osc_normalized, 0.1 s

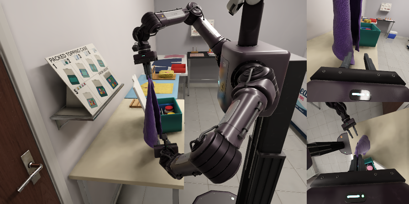R 477 -69 455, -16 21 -97, 98 -11 -19, 3. L 402 44 134, 22 -94 -26, -97 -23 0, 38. Base. Camera 309 811 736, 16 -89 -43, -99 -15 -5

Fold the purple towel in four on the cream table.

[0.002, 0.000, -0.001, 0.000, 0.000, 0.000, 1.00, -0.030, -0.058, -0.003, 0.008, -0.010, 0.144, 0.31, 0.000, 0.000, 0.000]
